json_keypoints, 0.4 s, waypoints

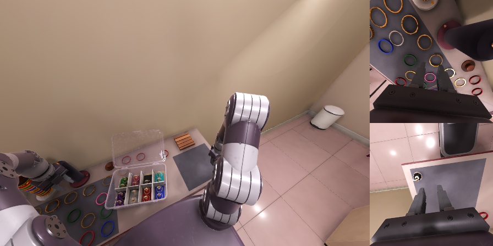R 259 -356 954, 2 2 -100, -6 100 2, 30. L 464 382 990, -1 0 -100, 71 -71 0, 30. Base. Camera 15 -36 1618, 64 -32 -70, -44 -90 0
{"right": {"points": [257.2, -357.5, 1073.6, 260.6, -380.7, 953.2, 257.6, -330.4, 954.0]}, "left": {"points": [464.9, 382.2, 1109.5, 482.0, 364.0, 989.5, 446.4, 399.7, 989.6]}, "base": [0.0, 0.0, 0.000]}

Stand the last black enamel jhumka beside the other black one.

{"right": {"points": [245.1, -402.8, 1051.0, 248.9, -427.0, 930.8, 242.9, -376.9, 931.1]}, "left": {"points": [465.2, 382.2, 1109.4, 482.2, 363.9, 989.4, 446.6, 399.6, 989.5]}, "base": [0.0, -0.1, 0.000]}
